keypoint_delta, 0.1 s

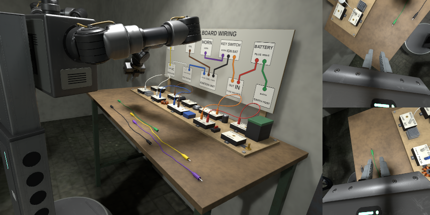R -167 247 1181, -33 76 57, 87 1 49, 20. L -384 166 1387, 42 91 2, -55 27 -79, 21. Base. Camera 415, 2 33 94, 100 -6 0

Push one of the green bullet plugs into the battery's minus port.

R462530536494494504493494505 L481492516519488475503500486 B500500500
